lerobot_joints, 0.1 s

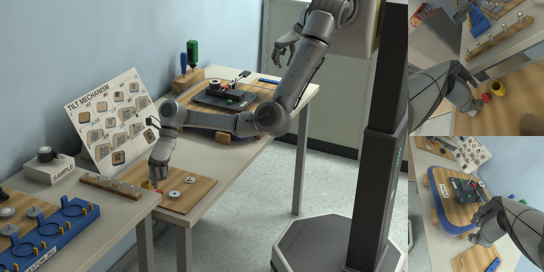R joints 5 72 -49 139 24 -45 34, 404 -257 180, 0 1 -100, 76 65 1, 26, tips 15 29 134, 26 72 136, 7 72 135, -11 43 71. L joints 8 36 -5 77 0 -92 102, 478 646 60, 0 0 -100, 21 -98 0, 19, tips 15 -26 134, 16 -76 136, 7 -47 80, -11 -43 71. Torso joints 869. Base. Camera -458 1999 1116, 43 -77 -48, -87 -49 0
{"right_j1.pos": 5.0, "right_j2.pos": 72.1, "right_j3.pos": -49.2, "right_j4.pos": 139.1, "right_j5.pos": 23.9, "right_j6.pos": -45.1, "right_j7.pos": 34.2, "right_grip.pos": 25, "right_thumb_x.pos": 15.1, "right_thumb_y.pos": 29.5, "right_thumb_z.pos": 134.5, "right_index_x.pos": 25.8, "right_index_y.pos": 71.6, "right_index_z.pos": 135.6, "right_middle_x.pos": 6.7, "right_middle_y.pos": 71.5, "right_middle_z.pos": 135.3, "right_ring_x.pos": -10.8, "right_ring_y.pos": 43.3, "right_ring_z.pos": 71.4, "left_j1.pos": 7.8, "left_j2.pos": 36.0, "left_j3.pos": -5.3, "left_j4.pos": 77.4, "left_j5.pos": 0.3, "left_j6.pos": -91.8, "left_j7.pos": 102.3, "left_grip.pos": 19, "left_thumb_x.pos": 14.6, "left_thumb_y.pos": -26.2, "left_thumb_z.pos": 133.9, "left_index_x.pos": 16.5, "left_index_y.pos": -76.1, "left_index_z.pos": 135.7, "left_middle_x.pos": 7.0, "left_middle_y.pos": -47.5, "left_middle_z.pos": 80.0, "left_ring_x.pos": -10.7, "left_ring_y.pos": -43.4, "left_ring_z.pos": 71.1, "t1.pos": 869.1, "forward.pos": 0.0, "left.pos": 0.0, "turn_left.pos": 0.0}

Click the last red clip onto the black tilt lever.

{"right_j1.pos": 5.0, "right_j2.pos": 72.1, "right_j3.pos": -49.2, "right_j4.pos": 139.1, "right_j5.pos": 23.9, "right_j6.pos": -45.1, "right_j7.pos": 34.2, "right_grip.pos": 26, "right_thumb_x.pos": 15.4, "right_thumb_y.pos": 28.9, "right_thumb_z.pos": 133.9, "right_index_x.pos": 25.8, "right_index_y.pos": 71.7, "right_index_z.pos": 135.7, "right_middle_x.pos": 6.7, "right_middle_y.pos": 71.6, "right_middle_z.pos": 135.3, "right_ring_x.pos": -10.7, "right_ring_y.pos": 43.3, "right_ring_z.pos": 71.5, "left_j1.pos": 8.3, "left_j2.pos": 35.7, "left_j3.pos": -5.5, "left_j4.pos": 76.1, "left_j5.pos": 0.1, "left_j6.pos": -91.3, "left_j7.pos": 102.8, "left_grip.pos": 18, "left_thumb_x.pos": 15.2, "left_thumb_y.pos": -26.7, "left_thumb_z.pos": 134.0, "left_index_x.pos": 16.2, "left_index_y.pos": -75.5, "left_index_z.pos": 135.7, "left_middle_x.pos": 6.9, "left_middle_y.pos": -47.4, "left_middle_z.pos": 80.1, "left_ring_x.pos": -10.3, "left_ring_y.pos": -43.1, "left_ring_z.pos": 71.1, "t1.pos": 869.1, "forward.pos": 0.1, "left.pos": 0.1, "turn_left.pos": 0.0}
